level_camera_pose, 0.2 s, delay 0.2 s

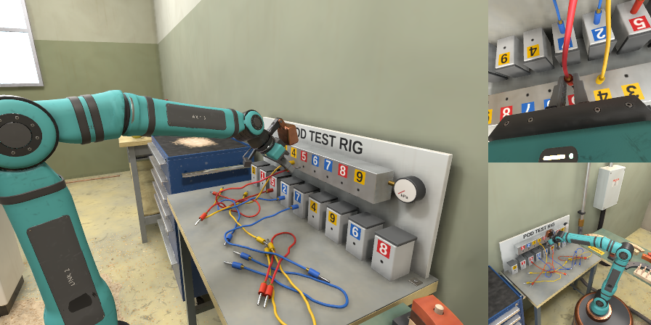R 148 285 894, 64 71 29, -41 0 91, 14. Camera 479, -1 28 96, 100 2 0
R537571474564571529459500591014

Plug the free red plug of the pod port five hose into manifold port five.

R538571474561574529458500591000
